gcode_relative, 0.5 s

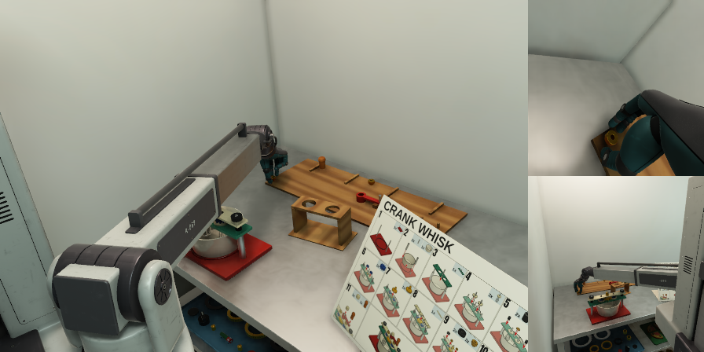R 713 627 885, 3 2 -100, 76 65 3, 31, tips 15 24 122, 24 70 123, 7 71 123, -8 32 78, -18 32 70. Base. Camera -40 -710 1701, 42 78 -47, 84 -52 -11

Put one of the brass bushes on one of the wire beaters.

G91 G1 X0.0 Y0.0 Z0.0 A0.0 B0.0 C0.0 S12.7
M100 (thumb) 0.2 7.9 0.0
M100 (index) 0.0 -9.8 -1.0
M100 (middle) 0.0 -7.8 0.2
